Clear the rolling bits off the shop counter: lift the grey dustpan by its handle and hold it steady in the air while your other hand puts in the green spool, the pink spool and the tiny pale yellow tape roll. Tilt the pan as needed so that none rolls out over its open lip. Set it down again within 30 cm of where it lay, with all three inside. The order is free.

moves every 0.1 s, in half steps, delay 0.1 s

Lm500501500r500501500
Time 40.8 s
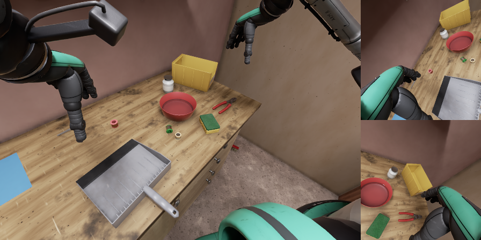C544 R547549382500600500476500597096t515488623i521606624m504606625r487607622l472604602e627542341 L456554308500600500524500403096t515512623i521394624m504394625r487393622l472396602e456566227

L496516501500502500500t500494501i500506501m500506500r500506500l500504502
L486540505500506500500t500489501i500511501m500512500r500512500l500509504
Re499500501 L476570509500512500500t500488501i500512501m500512500r500512500e509534472
L467594512500514500500t500488500i500512500m500512500r500512500e514544468
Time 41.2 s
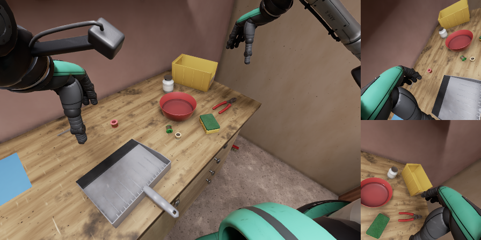C544 R547549382500600500476500597096t515488623i521606624m504606625r487607622l472604602e627542341 L454559309500600499521499402085t515504624i521404626m504403625r487402622l472402605e456567225

L463604522500516500500t500488500i500511500m500512500r500512500l501505503e512540475
L462606533500518500500t500493500i500504500m500507500r500506500l501508503e509528483
L465598550501518501500t500489500i500504500r500506500l500510503e503516497
L469588566501516501500t500498500i500502500m500502500r500502500l500506501
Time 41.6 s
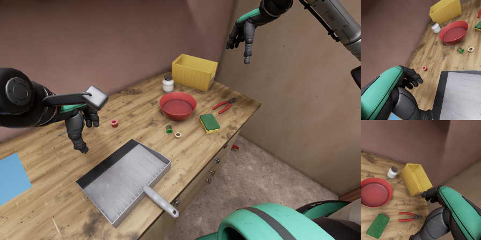C544 R547549382500600500476500597096t515488623i521606624m504606625r487607622l472604602e627542341 L447579314501600499509499400062t515491624i521414626m504415625r488414622l473410609e458574220

L471574583501516501500t500498500i500504500m500504500r500503500l500504500
L472564593500518500500t500492500i500504500
L476550603501518501500t501478497i500511499m500506499
L480540610501516501500t500496500i500503500m500502500
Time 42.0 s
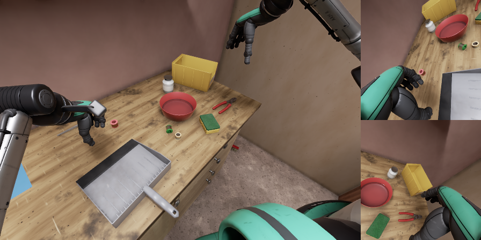C544 R547549382500600500476500597096t515488623i521606624m504606625r487607622l472604602e627542341 L441594330501600499497499400049t515483625i521419626m504419625r488417622l473416609e456571227

L483534613503516500500t500509500i500498500m500499500
L483534613503516500500e500440608
L484538611503518503500i500497500e508442613
L483540610503516503500e519450625
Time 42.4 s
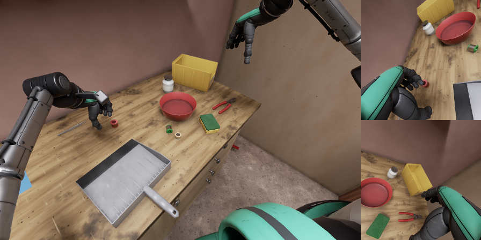C544 R547549382500600500476500597096t515488623i521606624m504606625r487607622l472604602e627542341 L438603352501600499486499401052t515486624i521420625m504419625r488418622l473416609e453560246

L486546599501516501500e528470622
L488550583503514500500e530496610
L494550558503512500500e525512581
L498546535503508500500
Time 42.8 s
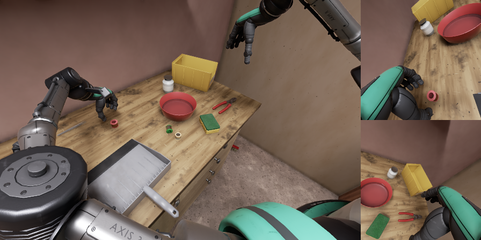C544 R547549382500600500476500597096t515488623i521606624m504606625r487607622l472604602e627542341 L435613370500600499475499403054t515488624i521419625m504419625r488418622l473416609e458553270

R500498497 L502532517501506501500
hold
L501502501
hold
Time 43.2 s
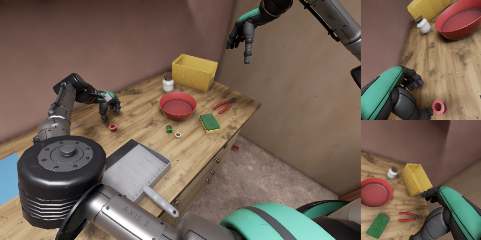C544 R547549382500600500476500597096t515488623i521606624m504606625r487607622l472604602e627542341 L435618373500600499472499404054t515488624i521419625m504419625r488418622l473416609e461556277

hold
L502498482
L505498462
L506498448
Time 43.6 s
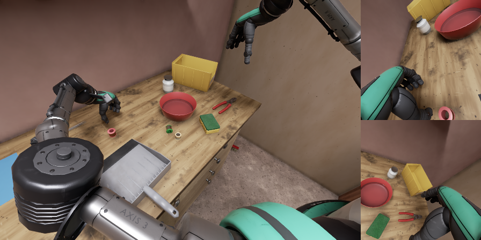C544 R547549382500600500476500597096t515488623i521606624m504606625r487607622l472604602e627542341 L435618371500600499472499404054t515488624i521419625m504419625r488418622l473416609e460556276

L507498446
L504498455e488490453
L504500469
L503500483
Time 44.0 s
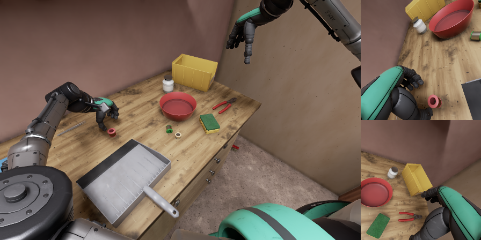C544 R547549382500600500476500597096t515488623i521606624m504606625r487607622l472604602e627542341 L436618361500600500472500404054t515488624i521419625m504419625r488418622l473416609e456555264

hold
hold
hold
L500516500t500494500i500506500m500505500r500506500l500506500
L500534500t500488500i500511500m500511500r500511500l500512500
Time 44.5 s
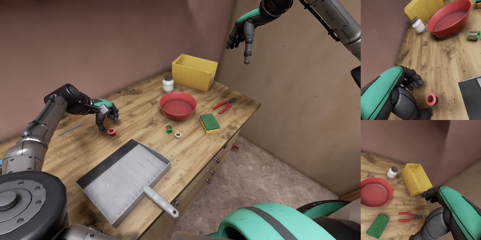C544 R547549382500600500476500597096t515488623i521606624m504606625r487607622l472604602e627542341 L436618360500600500472500404054t515488624i521419625m504419625r488418622l473416609e456554261

L500548500t500488500i500512500m500512500r500512500l500512500
L500548500t500489500i500513500m500512500r500512500l500512500
L500540500t500491500i500506500m500507500r500505500l500505500
L501528499t500498500i500506500m500505500r500505500l500505500
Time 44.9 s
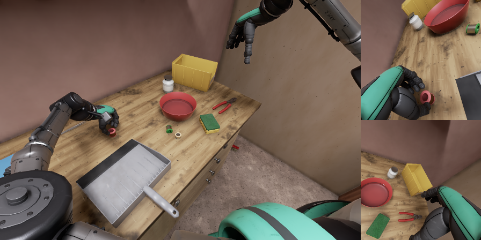C544 R547549382500600500476500597096t515488623i521606624m504606625r487607622l472604602e627542341 L436626360500600500472500404028t515475624i521432626m504432625r488431622l472430609e456557263

L501516499i500503499m500500499r500507500l500506500
Lt501492497i500506498m500501499
L499506499500500500500t502485496i500508498m500502499
Lt502483496i499508498
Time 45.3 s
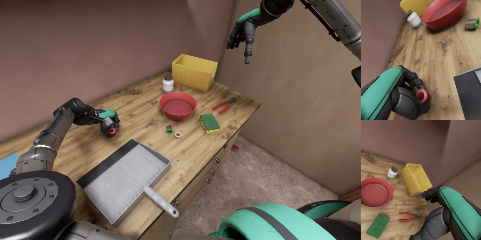C544 R547549382500600500476500597096t515488623i521606624m504606625r487607622l472604602e627542341 L436630360500600500472500404023t515474624i521436625m504435624r488439622l472437609e456558263

Li499509498m500504500
Li499510497m500504499r500501500l500501500
L500504500
L500492500
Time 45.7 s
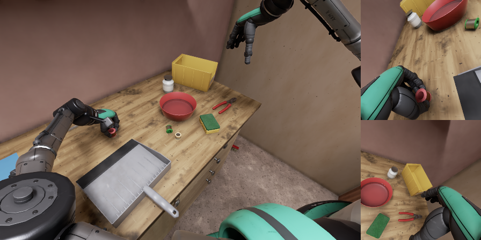C544 R547549382500600500476500597096t515488623i521606624m504606625r487607622l472604602e627542341 L436630360500600500472500404021t515472624i521436625m504436625r488441622l472439609e456558263

L500472500
L507442499500504500500
L521414496500510500500
L545412493500514500500
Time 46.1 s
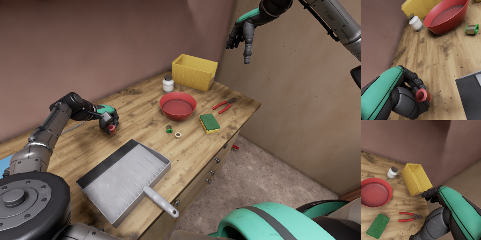C544 R547549382500600500476500597096t515488623i521606624m504606625r487607622l472604602e627542341 L437623360500600500470500405021t515472624i521436625m504436625r488441622l472439609e456556262

L577432488500516500500
L599460486499518499500
L611482486499518499500
L614496486499518499500
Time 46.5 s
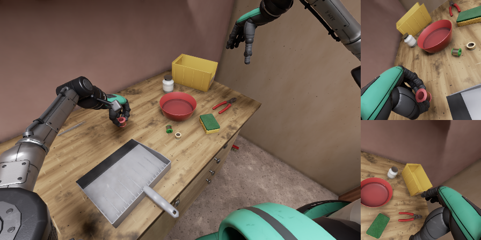C544 R547549382500600500476500597096t515488623i521606624m504606625r487607622l472604602e627542341 L453610358500600500459500409021t515472624i521436625m504436625r488441622l472439609e455553256

L615500485500518500500
L618500485500518500500
L618500485500518500500
L615500485499518499500
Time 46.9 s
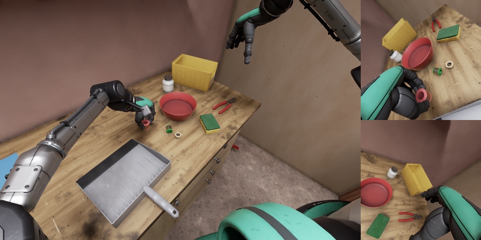C544 R547549382500600500476500597096t515488623i521606624m504606625r487607622l472604602e627542341 L476610355499600500448500414021t515472624i521436625m504436625r488441622l472439609e455552253

L615498485499518499500
L615500485500518500500
L616500486501518499500
L611510486501518499500
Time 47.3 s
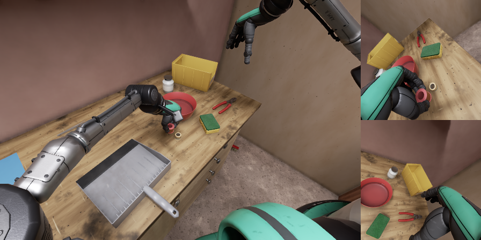C544 R547549382500600500476500597096t515488623i521606624m504606625r487607622l472604602e627542341 L499610352499600500438499422021t515472624i521436625m504436625r488441622l472439609e456548255

L604528487499516499500
L582550488499514499500
L555564494500512500500
L530568497501510499500
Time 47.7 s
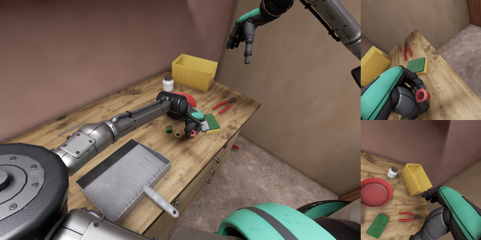C544 R547549382500600500476500597096t515488623i521606624m504606625r487607622l472604602e627542341 L518617349500600500430499429021t515472624i521436625m504436625r488441622l472439609e459543263

L511560497
L501548499
L500534500
L500522500
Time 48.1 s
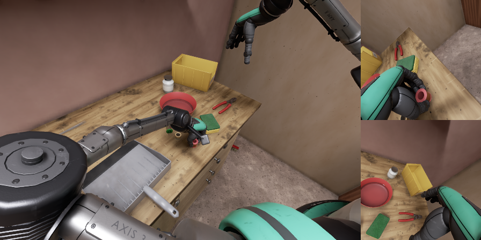C544 R547549382500600500476500597096t515488623i521606624m504606625r487607622l472604602e627542341 L520628349500600500428500431021t515472624i521436625m504436625r488441622l472439609e460545269

hold
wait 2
Lt501488497i499507498m500502500
L500504500t500496499i500502499m500501500
Lt500501500i500499500m500499500r500499500l500499500
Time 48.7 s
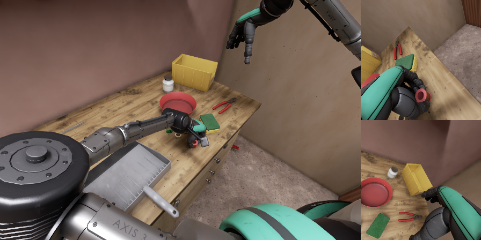C544 R547549382500600500476500597096t515488623i521606624m504606625r487607622l472604602e627542341 L521629349500600501428501431021t515473624i521436625m504436625r488441622l472439609e460546270

L500502500t500501500i500499500r500498500l500498500
L499486499t500501500i500498500m500498500r500497500l500497500
L500462497t500502500i500498500m500497500r500497500l500497500
L497430494499500499500t500505500i500493500m500493500r500493500l500493500
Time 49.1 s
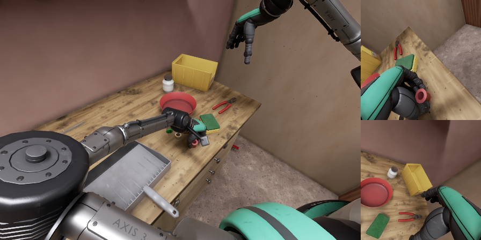C544 R547549382500600500476500597096t515488623i521606624m504606625r487607622l472604602e627542341 L521628349500600500428500431026t515475624i521434625m504434625r488439622l472437609e460546270

L493412484497500497500t500509500i500489500m500489500r500484500l499484500
L481416460493502496500l500487500
L468432434490504493500l501491500
L457462414489504491500
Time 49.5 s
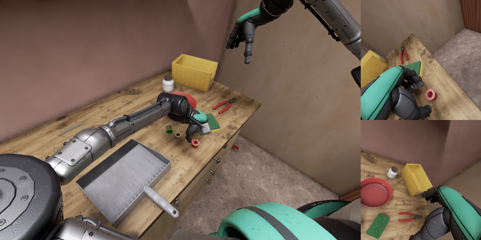C544 R547549382499600500476500597096t515488623i521606624m504606625r487607622l472604602e627542341 L518612344502600497427500431044t515483624i521424625m503423625r488424622l472422609e458545261

L454486403489504491500
L452500397489504491500
L452500397488504490500
L453502398486504491500e518626409
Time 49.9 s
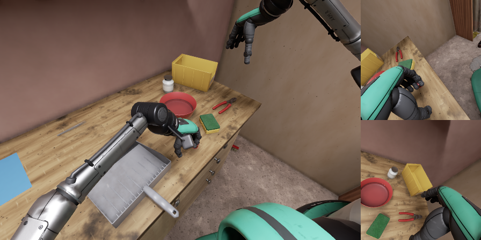C544 R547549382500600500476500597096t515488623i521606624m504606625r487607622l472604602e627542341 L509609325509599492426501433046t515484624i521423625m503423625r488422622l473420609e454561240

L453502398487504493500m501500501e533614416
L453504398487504493500
L453504401487504493500
L458508410487504493500
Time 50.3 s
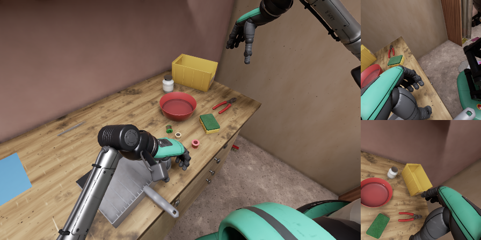C544 R547549382500600500476500597096t515488623i521606624m504606625r487607622l472604602e627542341 L500609305515598485424501435046t515484624i521423625m504423626r488422622l473420609e460586222

L462512423489504494500
L473516443490502496500
L483518461492502497500
L491514481
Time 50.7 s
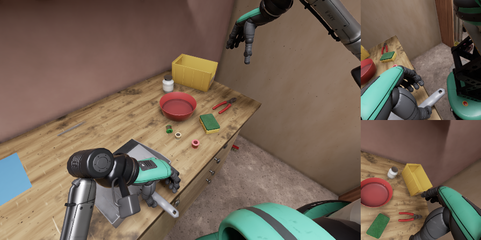C544 R547549382500600500476500597096t515488623i521606624m504606625r487607622l472604602e627542341 L494611290518596479423501436046t515484624i521423625m504423626r488422622l473420609e469597212

L496506493
hold
hold
hold
L501524501
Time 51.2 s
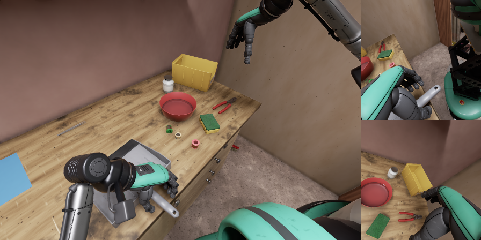C544 R547549382500600500476500597096t515488623i521606624m504606625r487607622l472604602e627542341 L493612289519596477423500436046t515484624i521423625m504423626r488422622l473420609e470598211

L501550504500502500500e509502489
L501568504e512504483
L501568501e513504485
L500558500
